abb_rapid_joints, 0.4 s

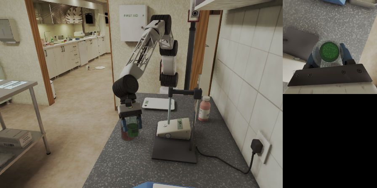R joints 12 19 29 71 37 38 -64, 1062 -154 127, 53 27 -81, 45 -89 0, 55. Camera 1686 -12 553, -91 -15 -39, -16 99 -1
MoveAbsJ [12.2,18.8,29.1,70.5,37.3,38.0,-64.1], vmax, fine, tool0;
g_MoveTo 54.5;

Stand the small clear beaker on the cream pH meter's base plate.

MoveAbsJ [9.7,12.7,32.5,76.6,40.4,36.9,-69.8], vmax, fine, tool0;
g_MoveTo 36.1;
